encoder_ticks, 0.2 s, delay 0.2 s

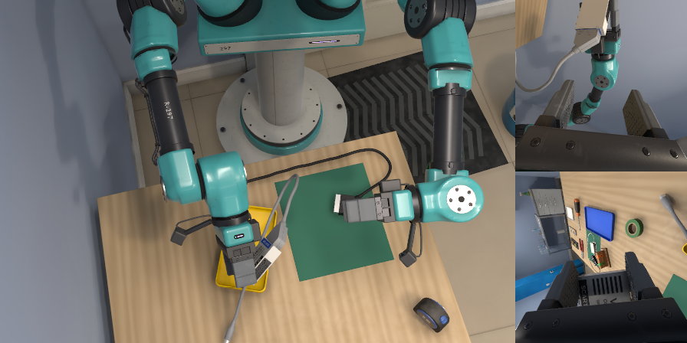R joints -7 49 56 151 -24 87, 898 -119 252, 81 10 -58, -53 -29 -80, 60. L joints 2 53 58 -111 -81 -1, 811 90 316, 4 -100 -5, 34 -4 94, 66. Camera 1165 -47 1358, -39 -3 -92, 5 100 -5
1973,2600,2685,3768,1773,3042,60,2066,2655,2713,780,1127,2039,66

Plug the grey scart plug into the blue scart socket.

2019,2593,2684,3805,1698,2816,50,2078,2534,2798,677,1123,1972,66
